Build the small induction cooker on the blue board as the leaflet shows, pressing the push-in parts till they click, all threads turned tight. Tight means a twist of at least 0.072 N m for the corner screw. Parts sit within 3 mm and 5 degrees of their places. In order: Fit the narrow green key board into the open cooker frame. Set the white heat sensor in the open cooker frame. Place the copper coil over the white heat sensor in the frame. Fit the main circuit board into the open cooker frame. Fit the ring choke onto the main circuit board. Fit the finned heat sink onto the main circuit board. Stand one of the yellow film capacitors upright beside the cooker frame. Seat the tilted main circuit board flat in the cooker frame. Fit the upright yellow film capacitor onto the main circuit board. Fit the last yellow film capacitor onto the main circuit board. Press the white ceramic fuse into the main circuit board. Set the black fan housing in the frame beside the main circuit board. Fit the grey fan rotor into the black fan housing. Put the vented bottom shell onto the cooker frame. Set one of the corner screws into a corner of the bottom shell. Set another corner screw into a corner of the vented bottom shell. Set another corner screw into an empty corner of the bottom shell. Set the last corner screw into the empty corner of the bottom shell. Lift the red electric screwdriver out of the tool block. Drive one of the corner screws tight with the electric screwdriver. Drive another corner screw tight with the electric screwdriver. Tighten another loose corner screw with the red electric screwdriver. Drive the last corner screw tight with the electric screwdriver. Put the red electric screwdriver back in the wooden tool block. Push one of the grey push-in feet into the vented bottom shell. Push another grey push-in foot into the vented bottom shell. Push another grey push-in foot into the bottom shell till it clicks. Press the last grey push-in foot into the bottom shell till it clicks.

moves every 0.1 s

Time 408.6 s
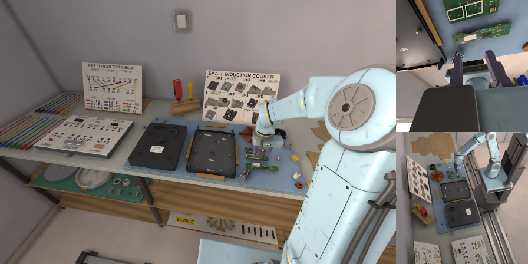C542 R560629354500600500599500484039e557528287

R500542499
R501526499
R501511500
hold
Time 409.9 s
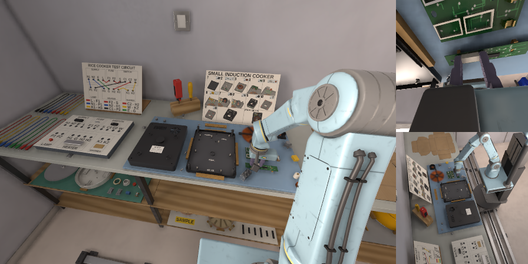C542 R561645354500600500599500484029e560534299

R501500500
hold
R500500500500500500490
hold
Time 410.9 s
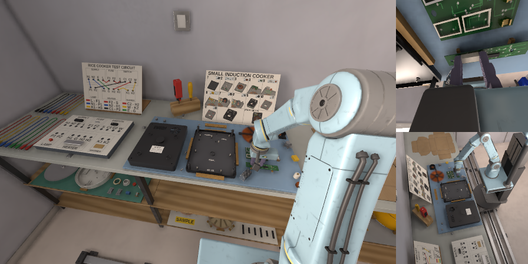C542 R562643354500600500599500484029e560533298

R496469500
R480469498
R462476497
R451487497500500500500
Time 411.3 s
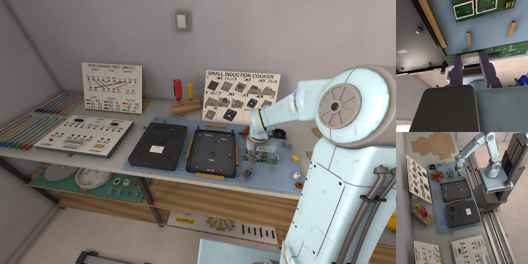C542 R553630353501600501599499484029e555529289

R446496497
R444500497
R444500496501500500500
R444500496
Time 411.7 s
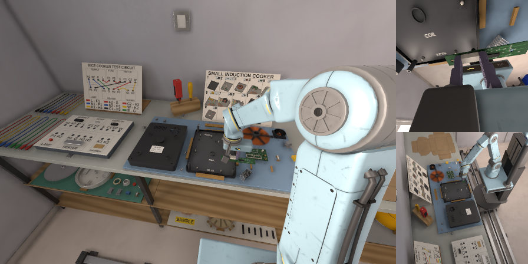C542 R528629352501600501599499484029e547528289

R444502496
R449511497
R457520497
R475526498
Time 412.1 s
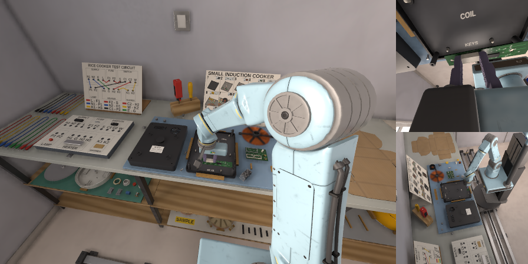C542 R506634350501600501599500484029e538532294

R491526499
R500516500
hold
hold
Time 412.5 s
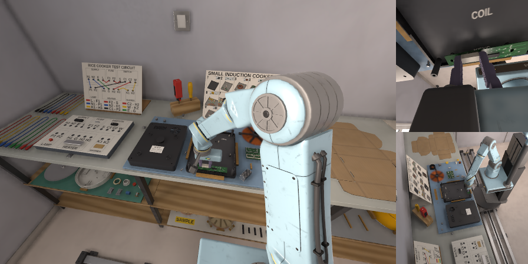C542 R504641350500600501599500484029e535534299

hold
R500500500
R500501500
R500503500
R500505500
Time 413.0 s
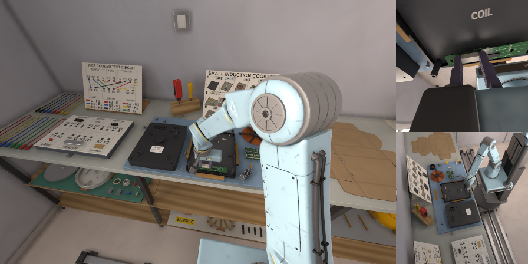C542 R504642350500600501599500484029e535534299

R500505500
R500504500
R500504500
R500505500
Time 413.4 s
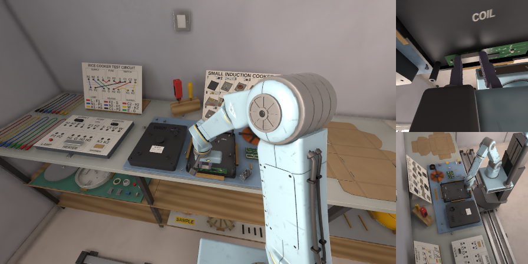C542 R504644350500600501599500484029e535535300

R500505500
R500505500
R500505500
R500500500
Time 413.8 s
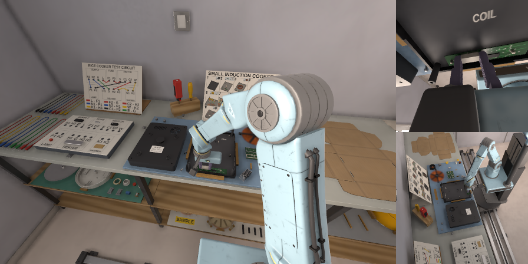C542 R504645350500600501599500484029e534536301

hold
hold
hold
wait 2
R500500500500500500510
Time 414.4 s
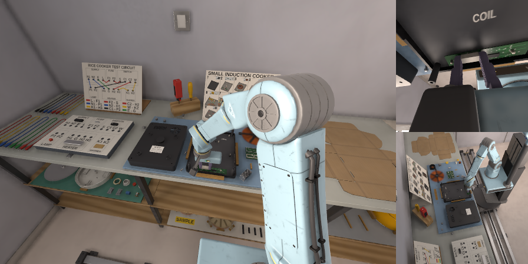C542 R504645350500600501599500484029e534536301

R500500500500500500507
hold
hold
hold
R499500500
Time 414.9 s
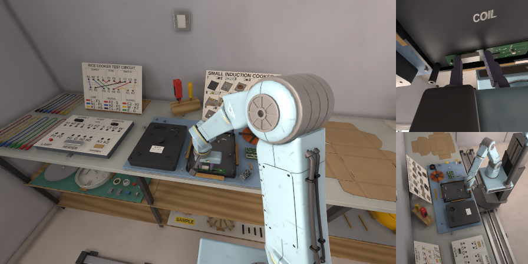C542 R504645350500600501599500484036e534536301

R499499501
R499492501
R501484500
R506476499
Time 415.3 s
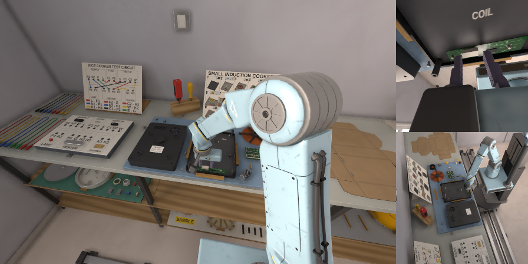C542 R504640350500600501599500484036e535534299

R515473498500500500493
R534481496
R551492495
R559498494
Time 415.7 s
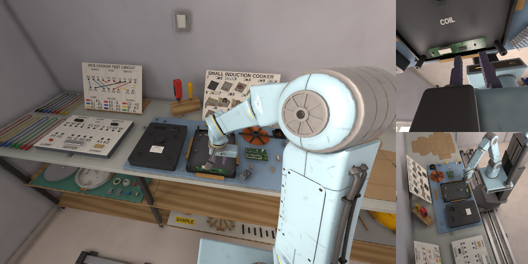C542 R521633348500600502599500484029e542529291

R558500493
R558500494
R559500494
R558500494
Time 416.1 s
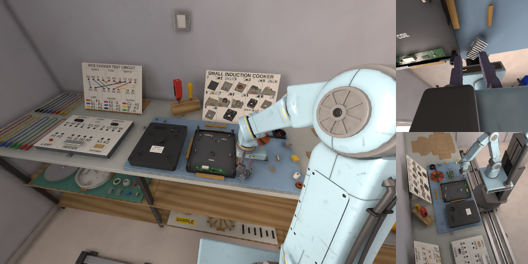C542 R547633346500600502599500484029e551527286

R558500494
R558500494
R558500494
R557500494500500500500
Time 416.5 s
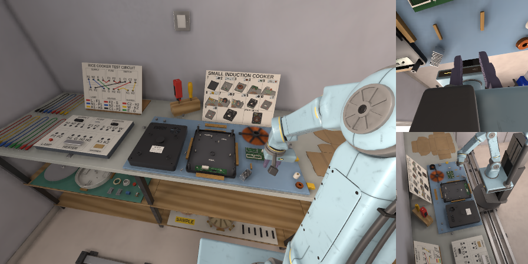C542 R573633343500600502599500484029e559527283

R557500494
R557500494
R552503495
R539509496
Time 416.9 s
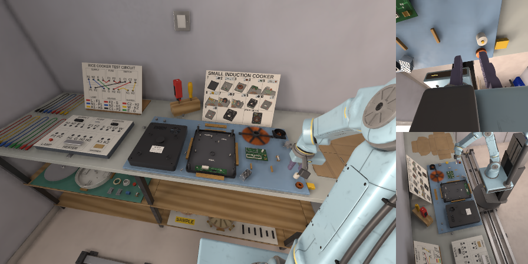C542 R597634341500600502599500484029e568528285

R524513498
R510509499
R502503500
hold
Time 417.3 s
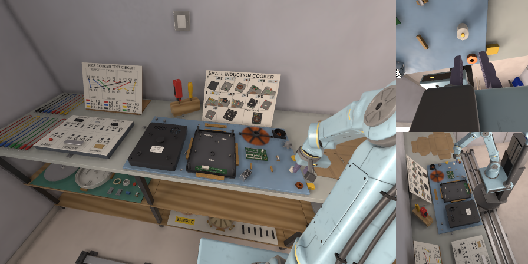C542 R601637340501600502599500484029e572530287

hold
hold
hold
R498494516
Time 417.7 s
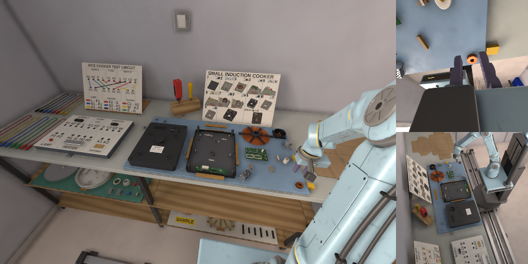C542 R601637341501600502599500484029e572530287

R496490531
R494498536
R495508532
R497508520
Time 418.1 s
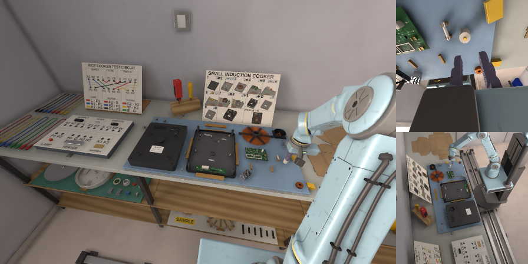C542 R598637355501600501599500484029e573534295

hold
hold
hold
R502502507
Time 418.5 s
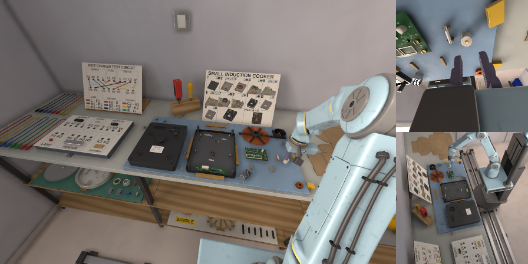C542 R598637356501600502599500484029e573535297

R503505512
R502513511
R501518507
R501517504
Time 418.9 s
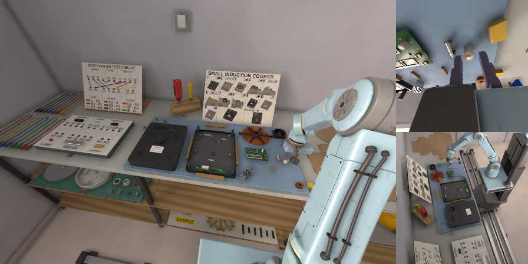C542 R599643360500600501599500484029e575538302

R501512501500500500482
R501506499
R502502499
hold
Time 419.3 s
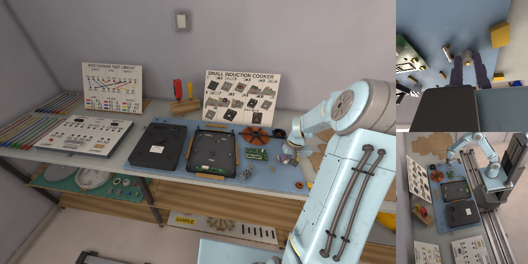C542 R600645360501600501599500484019e576540304

hold
hold
R498485501
R491472501
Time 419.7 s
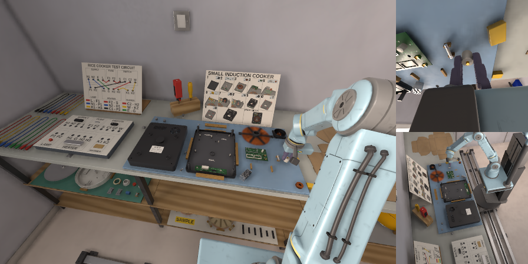C542 R599641360501600502599500484019e575539302

R471475503
R452486507
R442494508
R440498508
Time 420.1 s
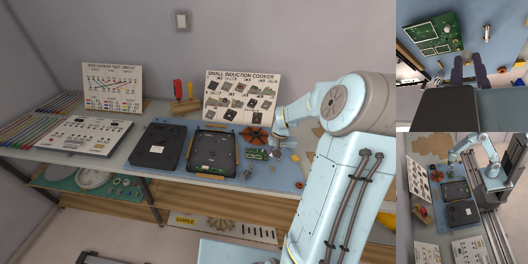C542 R578635363501600502599500484019e566534299

R439500508
R440500508
R439500508
R439500509
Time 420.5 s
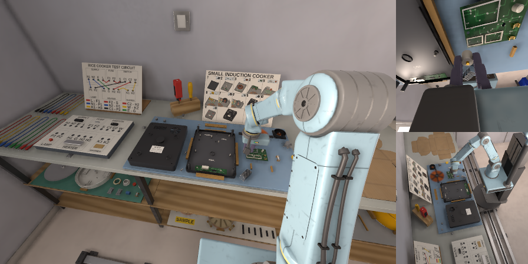C542 R551635367500600501599500484019e554534301

R439500509
R439501508
R441501508
R444504508
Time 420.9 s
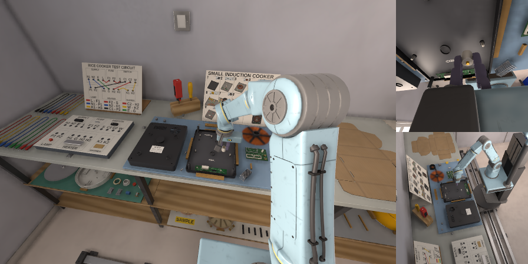C542 R524636370500600501599500484019e543537305

R460512506
R478518503
R491513501501500500500
hold
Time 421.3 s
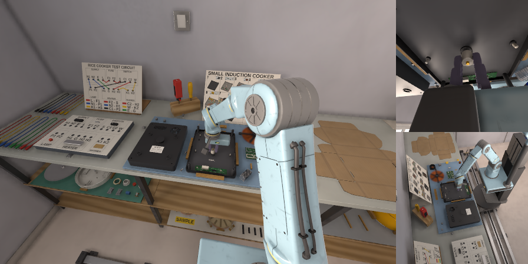C542 R515641371500600502599500484019e537541309

hold
hold
hold
R500501500
R500503500
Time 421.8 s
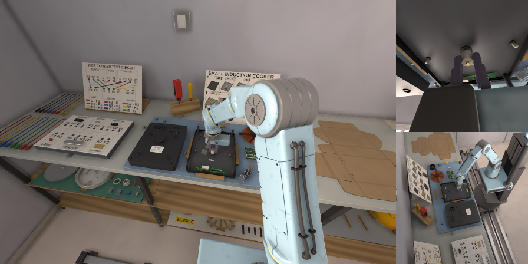C542 R515641372500600502599500484019e536541309

R500505500
R500505500
R500505500
R500505500
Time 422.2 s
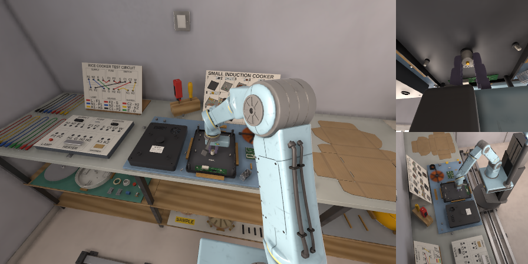C542 R515643372500600502599500484019e536541310

R500506500
R500505500
R500500500
hold
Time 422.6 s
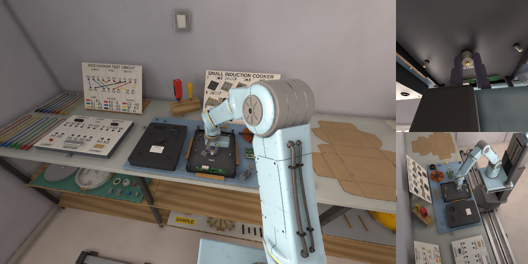C542 R515644372500600502599500484019e536542311

hold
hold
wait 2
R500500500500500500510
R501500500500500500507
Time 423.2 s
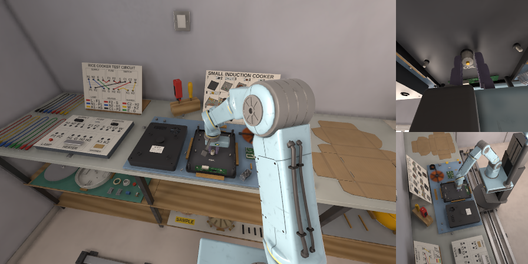C542 R515644372500600502599500484027e536542311

hold
hold
R500500500
R499500500
R499495501
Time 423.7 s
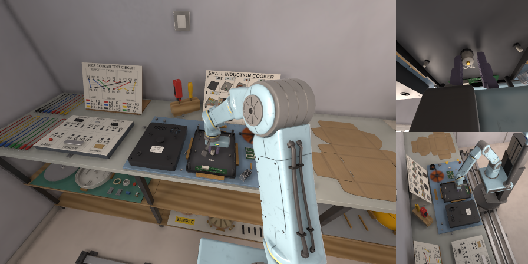C542 R515644372500600502599500484026e536542311

R499487501
R507482504
R519485511
R532490520499500500523
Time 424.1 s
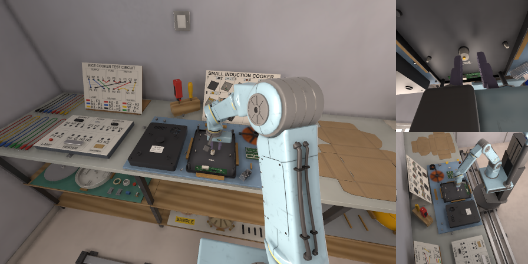C542 R519637374500600502599500484026e538540309

R544496527
R551500531
R553501532
R552500532
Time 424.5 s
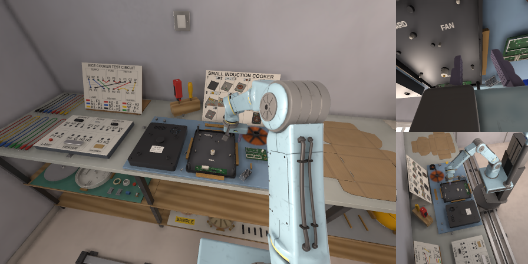C542 R540636387500600501599500484049e548545316

R552500532499500500500
R552500531
R551501531
R544502527
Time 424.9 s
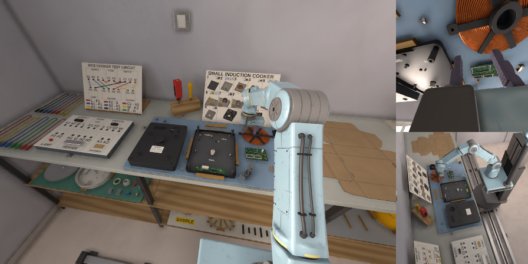C542 R563636401500600500599500484049e559554326

R535505521
R521505512
R509503505500500500500
hold
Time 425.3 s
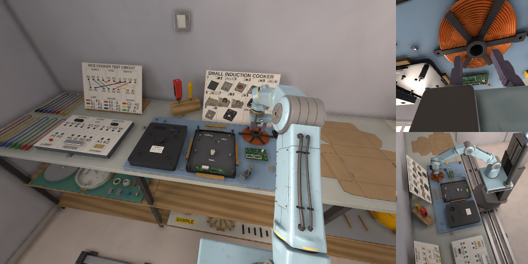C542 R573638407500600500599500484049e564561330

hold
hold
R502508499
R505516497
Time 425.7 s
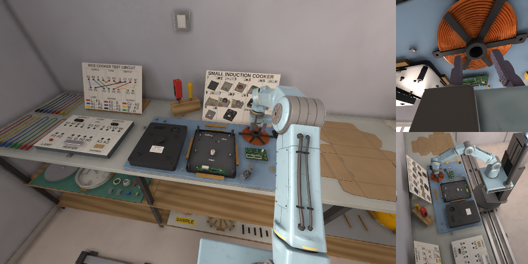C542 R574640407500600500599500484049e564561330

R504518498
R502514499500500500482
R501509500
R502503500
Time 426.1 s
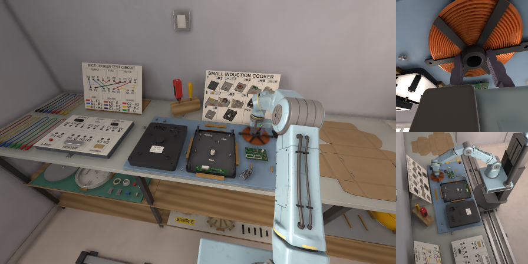C542 R575646406500600500599500484040e565563332

hold
hold
hold
R500485500
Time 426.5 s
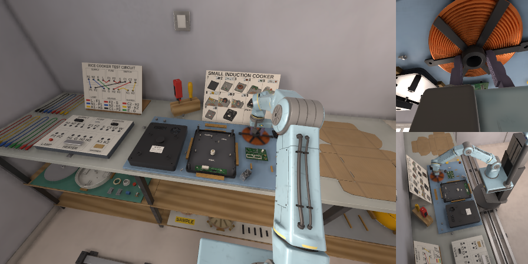C542 R575645406500600500599500484040e565563332

R499469499
R490457494
R477459488500500500500
R463473480
